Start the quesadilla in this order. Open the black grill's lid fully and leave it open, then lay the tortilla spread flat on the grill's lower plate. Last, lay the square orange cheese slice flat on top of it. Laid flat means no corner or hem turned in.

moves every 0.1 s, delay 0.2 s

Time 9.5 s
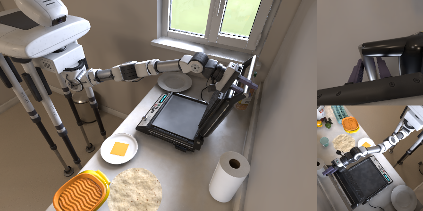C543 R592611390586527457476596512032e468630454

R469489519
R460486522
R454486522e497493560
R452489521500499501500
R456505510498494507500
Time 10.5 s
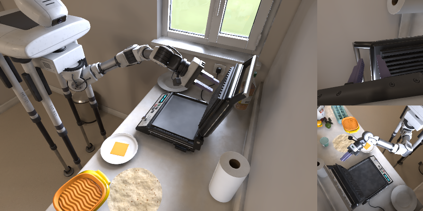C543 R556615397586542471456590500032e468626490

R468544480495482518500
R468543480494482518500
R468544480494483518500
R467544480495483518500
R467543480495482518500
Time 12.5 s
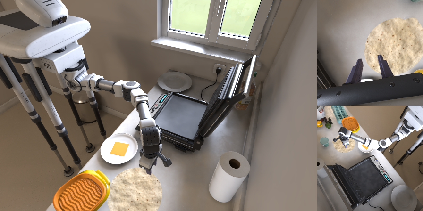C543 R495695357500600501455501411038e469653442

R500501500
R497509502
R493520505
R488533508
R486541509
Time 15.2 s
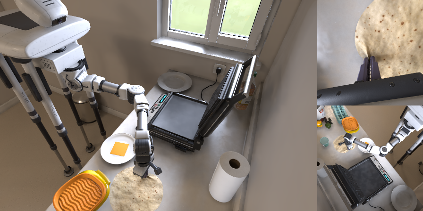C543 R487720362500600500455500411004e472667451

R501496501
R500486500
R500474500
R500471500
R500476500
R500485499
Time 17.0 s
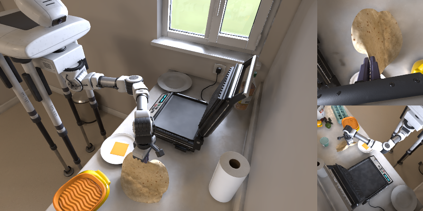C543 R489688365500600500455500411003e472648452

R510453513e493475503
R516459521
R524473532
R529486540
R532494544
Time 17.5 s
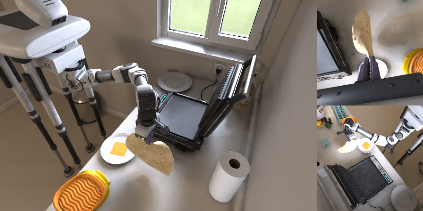C543 R492663370500600500454500411004e468631453

R532495544
R531496544
R529497545
R528501547
R527504547
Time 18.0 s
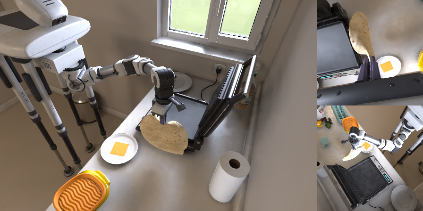C543 R509657394500600500454500411003e470630469

R525509545
R523514543e499503531
R521521541e498504531
R520525539
R519528537
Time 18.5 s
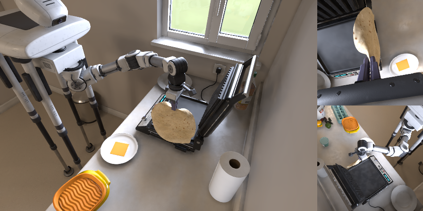C543 R523660418500600500454500411003e471631486

R519528536
R518528535
R517528533
R516530532
R516529531
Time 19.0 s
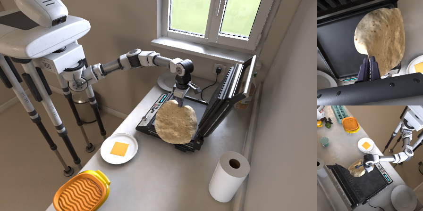C543 R533674438500600500455500411003e470638500

R515528530
R515526529
R514525527
R513522525
R511518521
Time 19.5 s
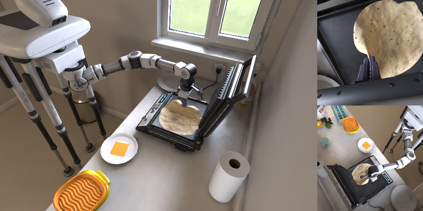C543 R540688453500600500455500411003e469645508

R509512517
R504506509
R501502503
R500500500
hold
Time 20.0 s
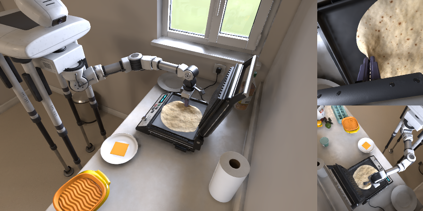C543 R546698464500600500455500411004e469650511

R501500501
R502503505
R503506509
R503508510
R503508507
R501506503500500501500
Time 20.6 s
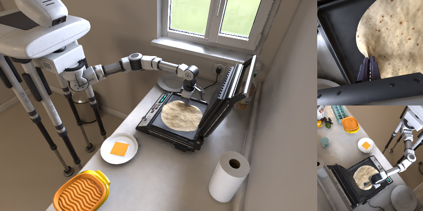C543 R546699466501600500455500411004e468650512

R500502501
hold
hold
R500500500500500500540
hold
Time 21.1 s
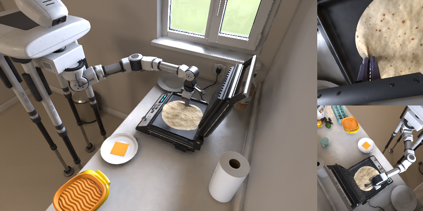C543 R547701468500600500455500411004e469651512

hold
hold
hold
hold
hold
hold
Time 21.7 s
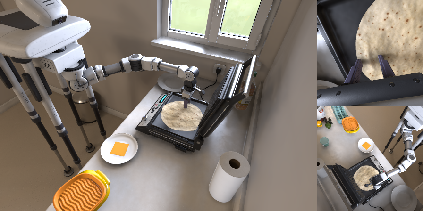C543 R547701468500600500455500411044e469651512

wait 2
R499489499
R497476498
R489465492500498499500
R479462485500497500500
R470469479500497500500
R463480474500497500497
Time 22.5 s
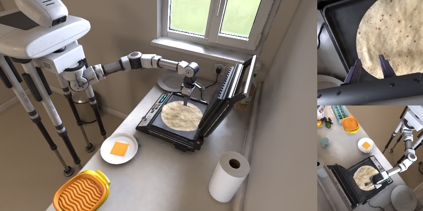C543 R545693467500600500456500410044e468647512

R458490471500497500500
R456497470500497501500
R456500469499497501500
R456500469499497501500
R456500469500497501500e500500500
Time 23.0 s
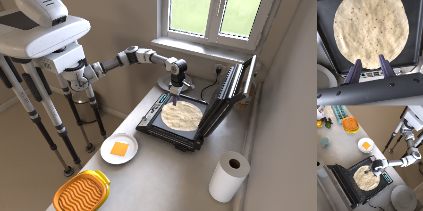C543 R528683455501600501460501408044e464641517

R456500468500497500500
R456501468500497500500
R456500469499497501500
R456500469499497501500
R456500469500497500497
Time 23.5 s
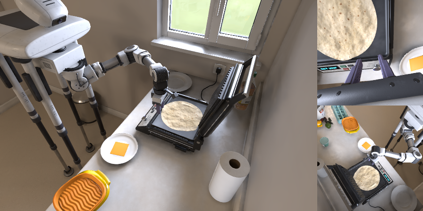C543 R503683436501600501466501406041e464639517

R456500469500497500500
R456500470500497501500
R456504470499497501500
R457508470
R459514470500497500500e508499472
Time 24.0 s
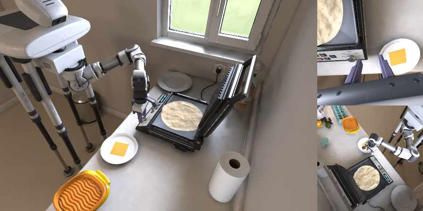C543 R479683420500600500471501404037e466635509

R460519472500497500500e509504470
R464524474500497501500e508505471
R469527478500497501500e507506473
R476523484
R484516489499499500500
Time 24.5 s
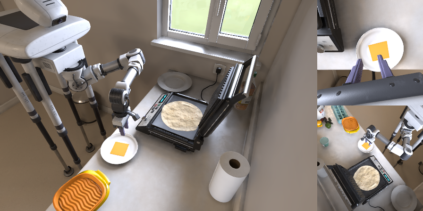C543 R458691405500600501476501403038e471635494

R493508495
hold
R500500500
hold
R500501500
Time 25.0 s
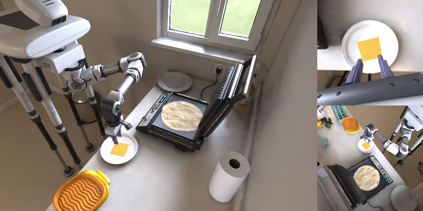C543 R451699399500600500478500402038e472637487

R500509503
R501519505
R502530507500501500500
R501535509
R500532508
R500525506
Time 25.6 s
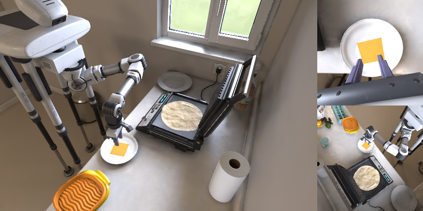C543 R451706401500600500478500402038e473640489

R501518504
R501513502
R500510500
R500508500
R500507500500500500497
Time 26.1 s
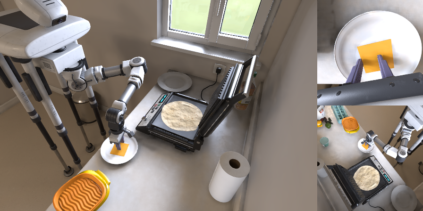C543 R451719404500600500478500403038e474646491

hold
hold
R500507500501500500509
hold
hold
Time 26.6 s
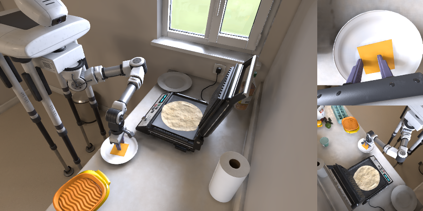C543 R451719404500600499478499403035e474646491

hold
R500505500
R500504500501500501490
R500503500501500500490
R500503500500500500490
hold
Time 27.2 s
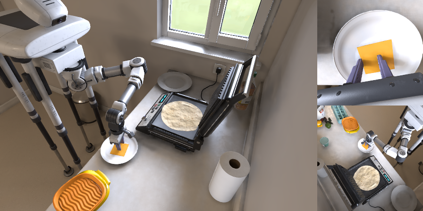C543 R451719404500600500478500403036e474646491

hold
R500503500501500500490
R500503500501500500490
R500503500500500500490
R500503501500500500490
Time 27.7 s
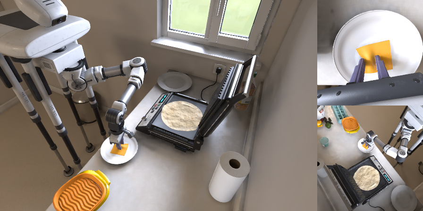C543 R451719404500600500478500403026e474646490

R500503501501500500491
R500503500501500500492
hold
R501503500500500500497
hold
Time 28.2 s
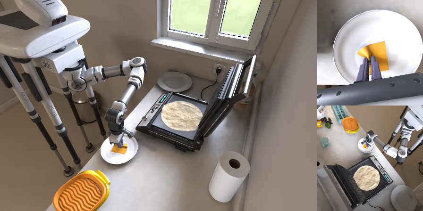C543 R451719404500600500478500403006e474646490

R500502501
R500495501
R500485500
R501474500500500500508
R500468500
R500472500
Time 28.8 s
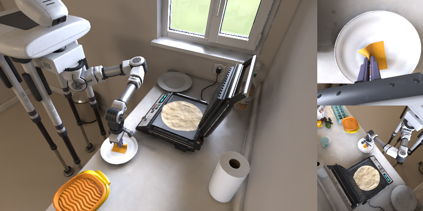C543 R451716404500600500478500403004e474645491

R500480500
R500489500
Re500502499
hold
hold
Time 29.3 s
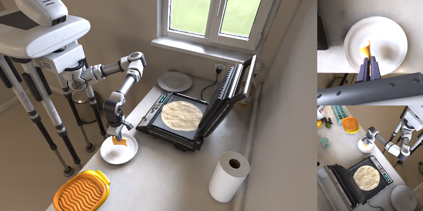C543 R451704404500600500478500403004e472638492

hold
hold
hold
R501498500
R503488501
R506475502
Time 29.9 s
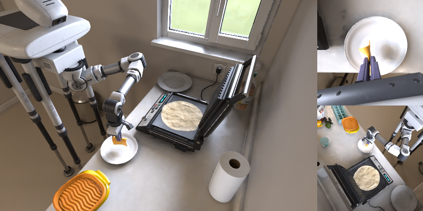C543 R451704404500600500478500403004e472639492

R511462504
R517455506
R527458510
R538467514
R547482518
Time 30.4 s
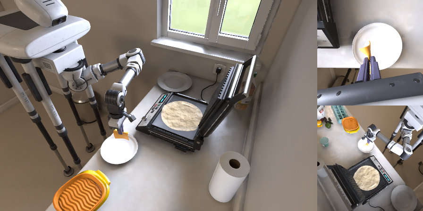C543 R456689406500600500478500403004e470633495

R551494519
R553500520e500511513
R553500519
R553501520
R553501520
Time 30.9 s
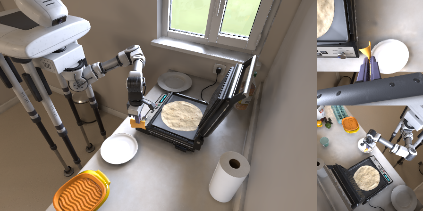C543 R480680415500600500477500403004e468634504

R553500520
R553500519501500500500
R552501519
R552501519
R552501519
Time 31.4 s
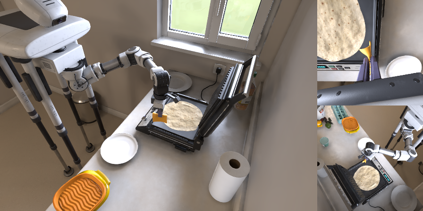C543 R505680425500600500478499403004e468637505

R548503519
R536512518
R523520518
R513525517
R507526517
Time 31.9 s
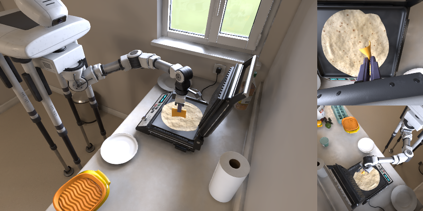C543 R532682436499600500478500403004e471640500

R504522517
R504519518
R504517518
R504516516
R502513511
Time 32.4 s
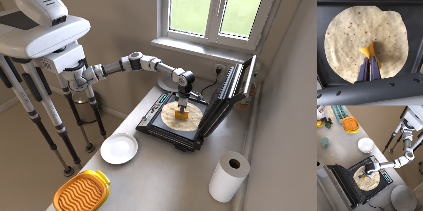C543 R537693445500600500477500403004e470646506

R501510506
hold
R500503500
hold
hold
